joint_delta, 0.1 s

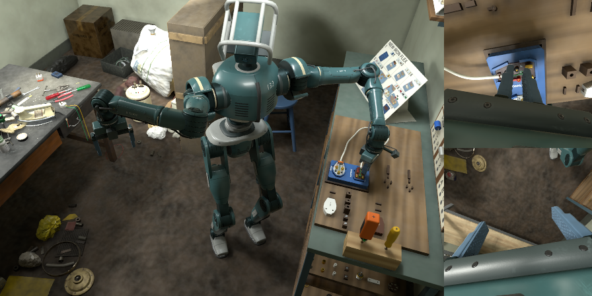R joints 113 13 70 106 64 97 55, 164 -571 345, 0 0 -100, 0 100 0, 110. L joints 95 77 -111 104 -94 73 55, 407 413 93, 1 1 -100, 45 -89 0, 16. Torso joints 431. Base. Camera 1193 -546 1253, -68 25 -69, 35 94 0

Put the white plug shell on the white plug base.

R498500503501502498500500 L518451489508509502449540 T502 B500500500
